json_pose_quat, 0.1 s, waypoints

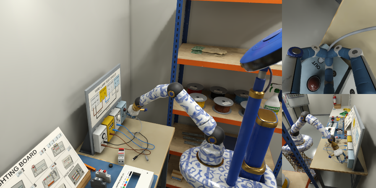R 685 -252 69, 47 -41 -78, 6 90 -44, 0, tips 0 -10 132, 4 -1 133, -5 3 133. Base. Camera 119 1094 1013, 30 -84 -46, -94 -34 1
{"arm": {"position": [0.685, -0.252, 0.069], "rotation": [0.242, -0.026, 0.944, -0.224], "gripper": 0.000, "thumb": [0.000, -0.010, 0.132], "index": [0.004, -0.001, 0.133], "middle": [-0.005, 0.003, 0.133]}, "base": [0.000, 0.000, 0.000]}

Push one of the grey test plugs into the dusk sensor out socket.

{"arm": {"position": [0.688, -0.251, 0.070], "rotation": [0.240, -0.026, 0.944, -0.225], "gripper": 0.001, "thumb": [0.000, -0.006, 0.127], "index": [-0.004, -0.003, 0.122], "middle": [0.003, -0.002, 0.122]}}
